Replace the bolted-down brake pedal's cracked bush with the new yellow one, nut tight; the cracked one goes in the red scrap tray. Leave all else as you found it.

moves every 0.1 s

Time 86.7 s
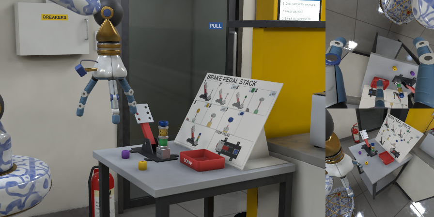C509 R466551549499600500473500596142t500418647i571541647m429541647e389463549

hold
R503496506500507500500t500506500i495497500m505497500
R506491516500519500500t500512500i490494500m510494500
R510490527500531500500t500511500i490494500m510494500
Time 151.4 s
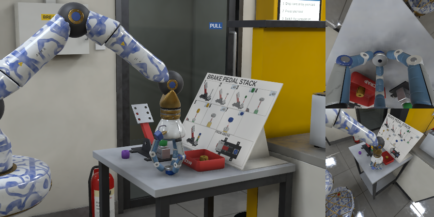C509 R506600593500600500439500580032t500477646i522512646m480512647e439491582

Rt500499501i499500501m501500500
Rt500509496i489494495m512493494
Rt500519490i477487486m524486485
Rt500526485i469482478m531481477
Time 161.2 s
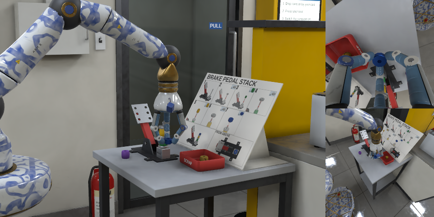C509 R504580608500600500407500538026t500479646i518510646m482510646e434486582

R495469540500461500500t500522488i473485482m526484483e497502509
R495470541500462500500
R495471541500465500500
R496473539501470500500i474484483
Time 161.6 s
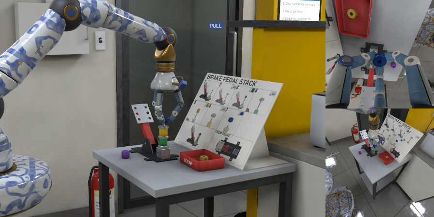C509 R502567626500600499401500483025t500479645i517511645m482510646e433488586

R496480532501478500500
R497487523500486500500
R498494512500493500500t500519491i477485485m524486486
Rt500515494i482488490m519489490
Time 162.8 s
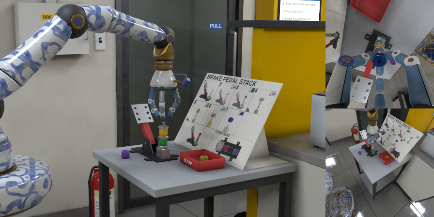C509 R501569636500600500408499460026t500479646i518510646m482510646e436492590

R500509500
R500505500
hold
hold
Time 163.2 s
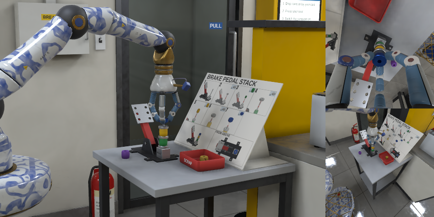C509 R501571636500600500408500460026t500479646i518510646m482510646e436493590

hold
R500501500t500516492m518488490
R500502500
R500503500
R500503500500502500500
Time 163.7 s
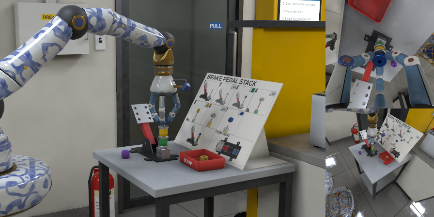C509 R501572636500600500408500460026t500479646i518510646m482510646e436493590

R500502500500511500500
R500501500500523500500
R500500500500539500500t500518492i478487487m521486488
R501500500500552500500t500517492i480487488m519487489e493501510
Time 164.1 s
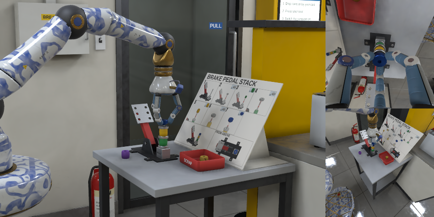C509 R501573636500600500400500503026t500479646i518511646m482511646e435493591

R501500500500558501500t500519491i477486486m522486487
R500500500500558501500t500521489i475484483m525484484
R500500500500559501500t500522488i473484482m526483483
R500500500500559501500
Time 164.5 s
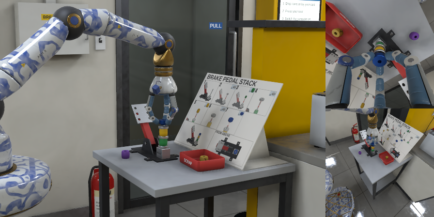C509 R501573636500600500438500578025t500479646i518510646m483511646e433493595

R501500500500559501500e493503512
R500500500500559500500
R500500500500559500500
R500500500500559501500
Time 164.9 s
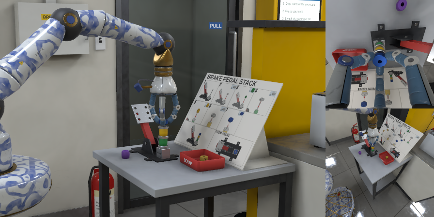C509 R501572636500600500521500598025t500479646i518511646m483511646e430494600

R501500500500559501500
R500500500500559501500
R500500500500559501500e495507511
R500500500500559501500
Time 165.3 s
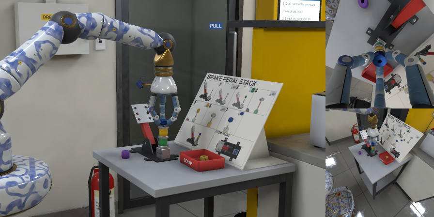C509 R501572636500600500583500556025t500479646i518510646m483510646e428497604

R500500500500559501500
R500500500500558501500
R500500500500559500500
R500500500500559500500e495507511
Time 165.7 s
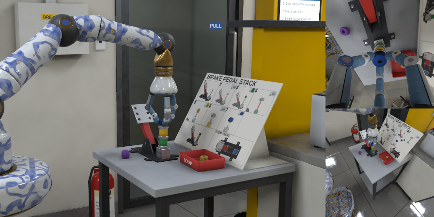C509 R501572636500600500593500462025t500479646i518510646m483510646e426499607

R500500500500559501500
R501500500500559501500
R501500500500560501500
R501500500499559500500
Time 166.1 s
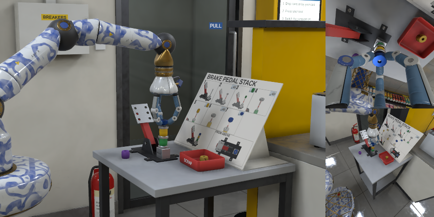C509 R501572636500600500530500405025t500479646i518510646m482510646e425502611

R501500500499559500500e496509510
R501500500500559500500
R501500500500560501500
R501500500500559501500
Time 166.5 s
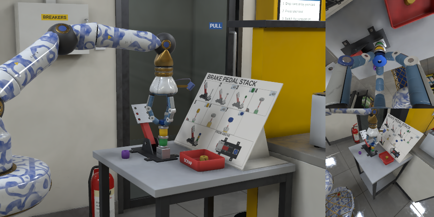C509 R501572636500600500456500410025t500479646i517511646m482510646e423505614

R501500500500559500500e497510509
R501500500500557500500
R501500500500541500500
R501501499500524501500e499514509
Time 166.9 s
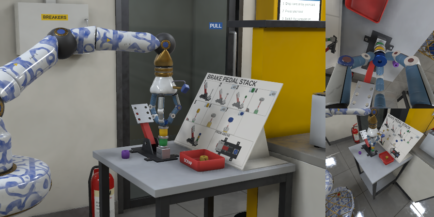C509 R501572636500600501405500470025t500479645i518511646m482511646e422508617

R502502497499517501500i474482482m525483483e501539520
R503501496499514500500e506566525
R502501498e508559516
R501501499e506532506
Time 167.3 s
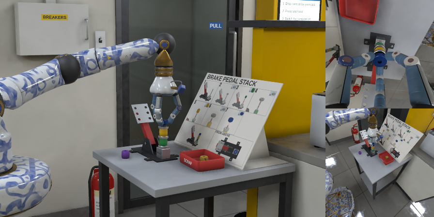C509 R501572637500600500401500485025t500480645i517511645m481510646e423529625

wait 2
Rt500520490i476483483m526484483
Rt500510496i488491494m513492494
Rt500499500i500500501m500500501
Ri501500500m499500500
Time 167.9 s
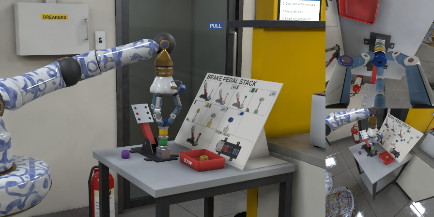C509 R501572637500600500401500485028t500478646i518512646m480511647e424531626

Rt500499500i501500500m499500500
R501502499t500498499i501500499m499500499
Rt500497499i502501499m498501499
Rt500495500i505503500m496502499
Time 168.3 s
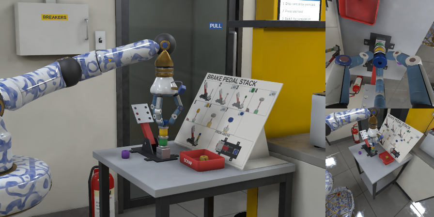C509 R501572636500600500401500485033t500475645i520512646m477513646e424531626

Rt500496502m496503500
Rt500497501i504502501
Rt500498501m499501501
R500499500500485500500e497487498
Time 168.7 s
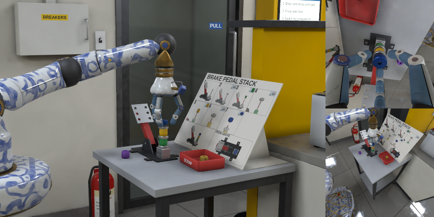C509 R502572636500600500401500485042t500472646i524515646m474515647e424531626

R499498501500462500500m501500500e495478497
R498496502501446499500
R499498501501441499500
R500500500500441499500e499496499
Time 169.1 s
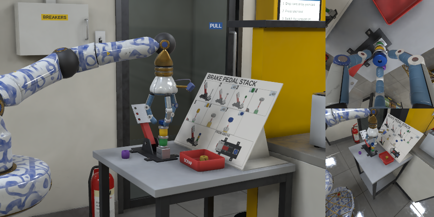C509 R501572637500600500442500418042t500471647i525515647m475515647e422524625

R501500499500440499500
R500499499500441499500e500498500
R500499499500441500500
R500500500500442500500e500497499
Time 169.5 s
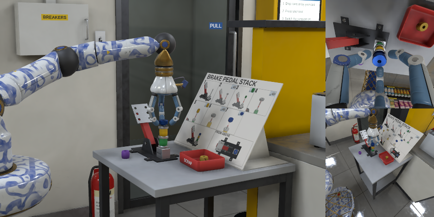C509 R501572637500600500526500403042t500471647i525515647m475515647e422523624

R500500500501442500500
R500500500501441499500e499495499
R500500500501441499500
R500500500500441499500e500494498
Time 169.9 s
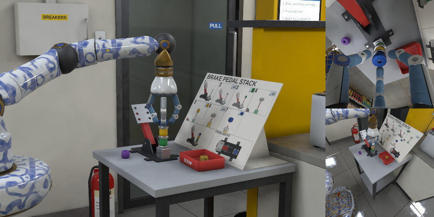C509 R501572637500600500590500457042t500471647i525515647m475515647e422520623

R500500499500441500500
R500500499500440500500e500494497
R500499500500441499500
R500500500500441499500e499496499
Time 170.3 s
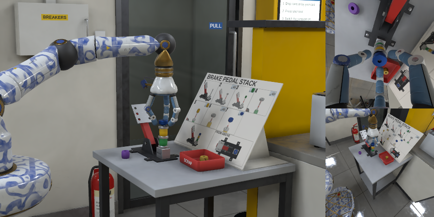C509 R501572636500600500591500542042t500471647i525515647m475515647e422517622

R500499500500442500500
R500500500500441500500e501495497
R500500500501441499500
R500500500501441499500e500493497
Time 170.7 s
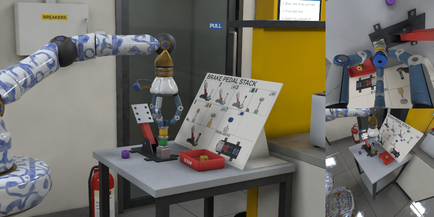C509 R501572636500600501526499597042t500471647i525515647m475515647e422515621

R500499500500441499500
R500499500500441499500e501493496
R499499500500442499500
R500500500500441499500e501493496
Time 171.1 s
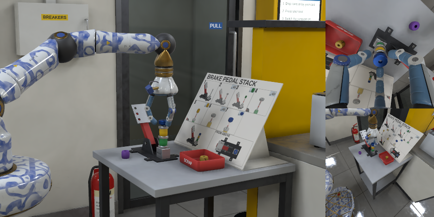C509 R501572636500600500452500588042t500471647i525515647m475515647e422511619

R500500500500441499500
R500500499500441499500e501493496
R500499499500441499500
R500500499500451500500e504487489
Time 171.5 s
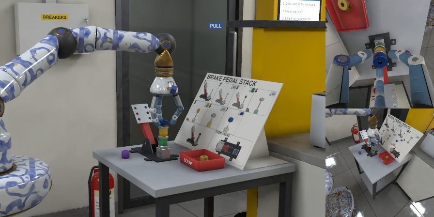C509 R502572636500600500400500510042t500471647i525515647m475515647e422508617

R500501499500466500500e510474475
R500500499500475500500e516466461
R499497501500477499500e520469456
R499496502500478499500e522479457
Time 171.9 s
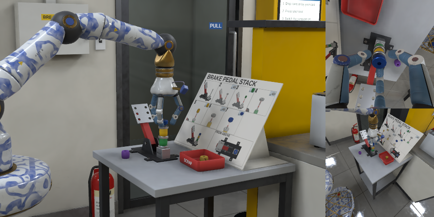C509 R502573636499600499404499471042t500471647i525515647m475515647e429497603

R499497502501478499500e524487457
R499498501501477500500e528495456
R499498501501476500500e531503457
R501497502501482499500e523506468
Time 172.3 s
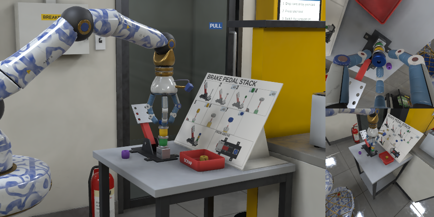C509 R502573636500600500419500441042t500471647i525515647m475515647e440494585

hold
hold
hold
R498502500t500501500i499499500m501499500
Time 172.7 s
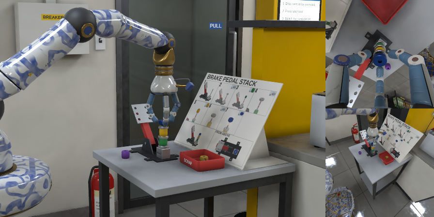C509 R502572636500600500421500439042t500471647i525515647m475515647e443495581

R498503500t500505500i496497500m504497500
Rt500505500m504497500
Rt500505500i496497500m505497500
R499500500t500505500i496498500m505497500
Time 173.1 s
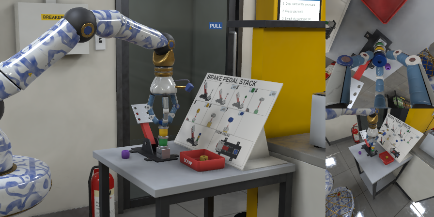C509 R501573636500600500421500439031t500477647i520512647m479512647e443495581

Rt500505500i496498500m505497500
Rt500501500i496498500m500500499
R500500500t500505498i494497498m506496497
Rt500513494i486492492m516491492
Rt500515493i483490490m519489490
hold
R500500500500504500500
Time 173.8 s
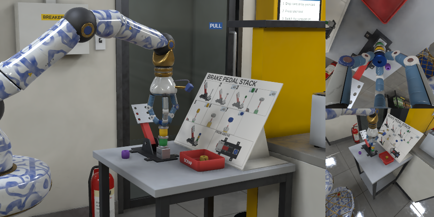C509 R501573636500600500421500439026t500479646i518510646m481511646e443495581

R500500500500524501500
R500499500500546501500
R500499500500557501500t500515493i482491490m518489490
R499499500500559501500t500516492i480490488m520487488
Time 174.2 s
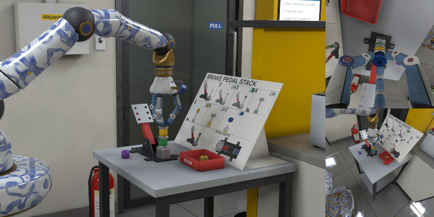C509 R501573636500600500400500490026t500479646i518510646m482511646e441494583

R500499500500559501500t500518491i477489487m522486487
R500499501499559501500t500519491i476488486m523485486
R499499501499559501500
R499499501500560501500
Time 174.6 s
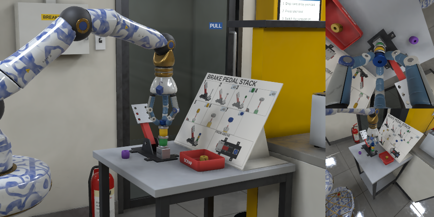C509 R501573636499600500429500571026t500479646i518510646m482511646e439494587

R499499500500559500500
R500499501500559501500
R500499501500559501500
R500499501500559501500
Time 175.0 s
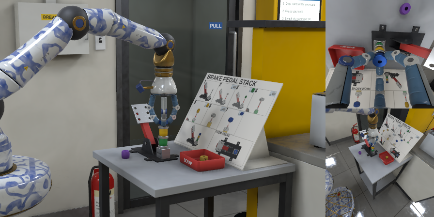C509 R501573636500600500508500600025t500479646i518510646m482510646e436493591

R499499501500560501500
R499498501500559501500
R499498501500560501500
R499499501500559501500
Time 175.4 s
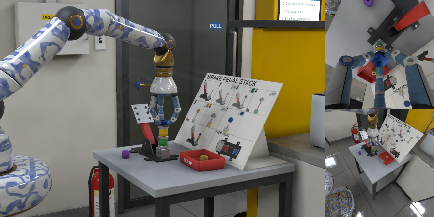C509 R501573636499600500582501557026t500479646i518510646m482510646e434494594

R499498500500559500500
R500498501500558500500
R500498501500559501500e493503512
R499498501500560501500
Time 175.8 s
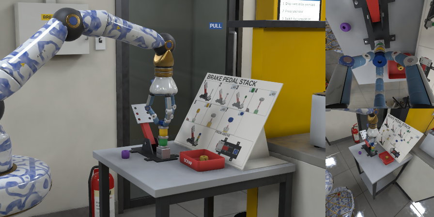C509 R501573636499600500596501473026t500480646i518510646m481510646e431495599

R499498501500559500500
R499498500500559500500
R499498500500560501500
R499498500500559501500
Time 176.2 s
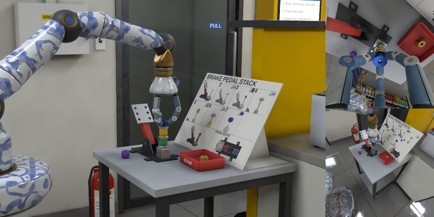C509 R501573636499600500541500409025t500480646i518510646m482511646e429496603

R499498500499559501500
R499498501499559501500
R499498500500559500500
R499498500500558500500
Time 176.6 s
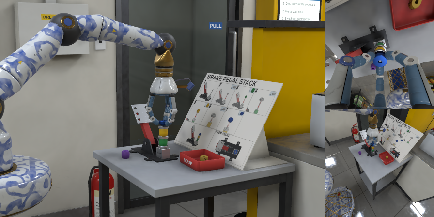C509 R501573636500600500456500410025t500480646i519510646m482511646e427498606

R499498500499551501500i475488485
R499498501499543501500e496508509
R499499500499539501500e492514515
R499500499500530500500e490524526
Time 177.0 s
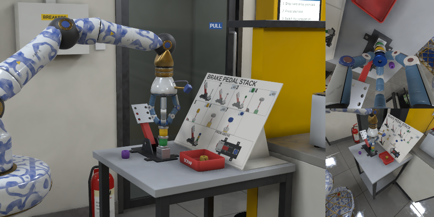C509 R501573636499600500409499458025t500480646i518510646m482511646e425502611

R499500498500520500500e490537533
R500500497499516501500e494553533
R501500497499513501500t500517492i478491488m521487488e504570528
R500500499t500519491i476489486m524486486e507562517
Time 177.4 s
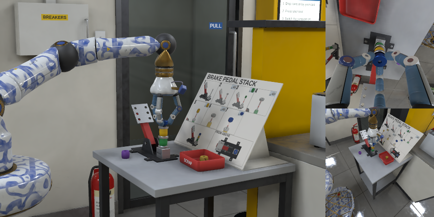C509 R501572636499600500401499484026t500480646i517511646m481510647e422523624

R499500500500501500500m524486485e505532506
Ri476488485e502509501
Rt500515492i479490488m521488488
Rt500517491i477489486m523487486
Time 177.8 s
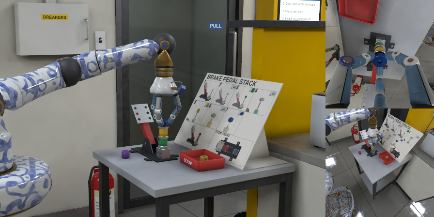C509 R501572637500600500401500484026t500480646i518511646m481510647e424531626

Ri477488486
Rt500509497i488494495m512493495
Rt500500501i500500501m500500501
Rt500499500i501501500m499501500
Rt500499499i501501499m499501499
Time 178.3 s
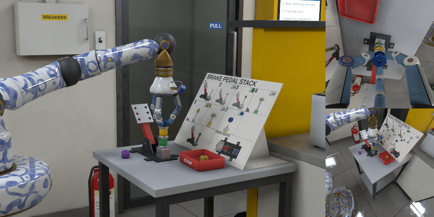C509 R501572637500600500401500484030t500477647i519511647m480511647e424531626

Rt500499499i501501499m499501499
Rt500498500i502502500m498501500
Rt500494500i505503500m495503500
Rm496503500
hold
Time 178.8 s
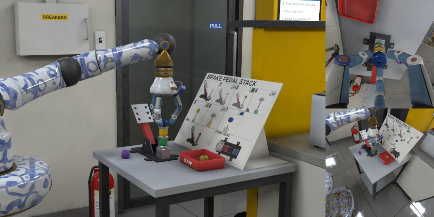C509 R501572637499600500401500484040t500472646i523514646m476514647e424531626

Rt500499500
R500499500500485500500e497488498
R500500500500462500500e495481497
R499499500501446499500
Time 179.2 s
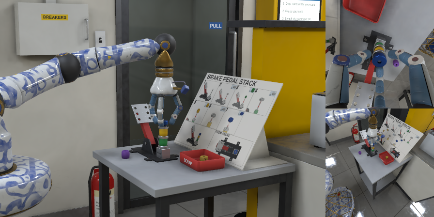C509 R501572637499600500409499459042t500471646i525514646m475515647e423527625

R499500500501442499500
R500500500500441499500e498495499
R500500500500441499500
R500499500501441499500e500498500
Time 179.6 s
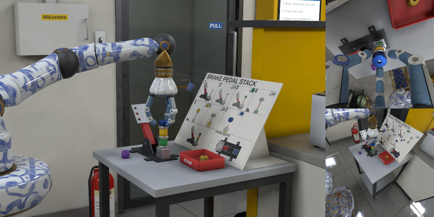C509 R501573637500600500472500404042t500471646i525514646m475515647e422524624

R500499500501441500500
R500500500500441500500
R500500500501441499500e499495499
R500500499501441499500
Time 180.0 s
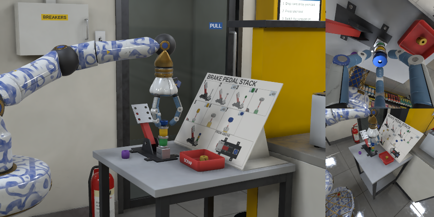C509 R501573637500600500556500417042t500471646i525514646m475515647e422522624

R500500500501442500500
R500500500500441500500e500495498
R500500500500441499500
R500500500501441499500e499496499
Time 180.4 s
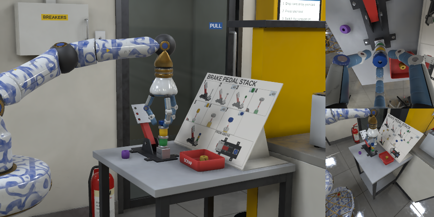C509 R501573637500600500599500489042t500471646i525514646m475515647e422519623

R500499500501441500500
R500500499500441500500
R500500500500441499500e500494498
R500500500501442499500
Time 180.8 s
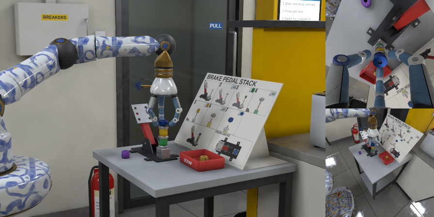C509 R501573636500600500572500570042t500471646i525514646m475515647e422517622

R500500500500441500500e500494497
R500499499500441500500
R500500500501441499500e500492496
R500500500501441499500
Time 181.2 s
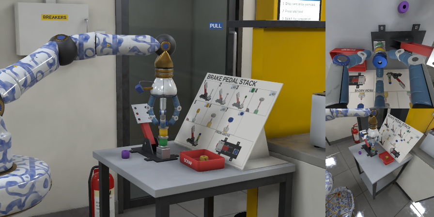C509 R501573636499600500493500600042t500471646i525514646m475515647e422513620

R499500500500441499500e500494497
R500500500500441499500
R500500500500441499500e501493496
R500499500501442500500
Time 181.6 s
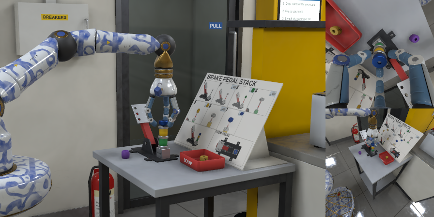C509 R501573636500600500419500559042t500471646i525514646m475515647e422510618

R499500500501441500500e502492495
R500500499500451499500e502486490
R500501499500466499500e509472474
R500499499500475500500e517466460
